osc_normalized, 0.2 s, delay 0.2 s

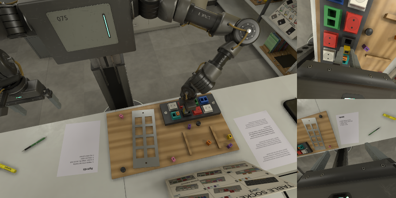R 367 -202 428, 0 0 -100, 0 -100 0, 110. L 313 393 89, 0 0 -100, 100 0 0, 19. Base. Camera 745 130 935, -54 7 -84, 20 98 -4

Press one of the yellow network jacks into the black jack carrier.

[0.000, 0.000, 0.000, 0.000, 0.000, 0.000, -1.00, 0.000, 0.000, -0.058, 0.000, 0.000, 0.000, 0.84, 0.000, 0.000, 0.000]
